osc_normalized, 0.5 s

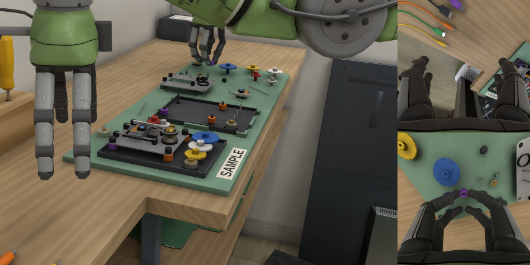R 556 -365 51, 1 0 -100, 26 96 0, 12, tips 18 -13 147, 18 14 147, -18 10 145, -18 -10 145. L 435 402 143, 0 0 -100, 51 -86 0, 126, tips 18 74 147, 18 -74 147, -18 -74 147, -18 74 147. Base. Camera 120 814 374, 32 -86 -40, -92 -38 6

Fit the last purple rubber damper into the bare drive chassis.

[-0.058, 0.614, 0.111, 0.000, 0.000, 0.000, 1.00, 0.000, 0.000, 0.000, 0.000, 0.000, 0.000, 0.000, 0.000, 0.000, 0.000, 0.000, 0.000, -0.001, 0.002, 0.000, 0.000, 0.000, 0.000, -1.00, 0.000, 0.000, 0.000, 0.000, 0.000, 0.000, 0.000, 0.000, 0.000, 0.000, 0.000, 0.000, 0.000, 0.000, 0.000]
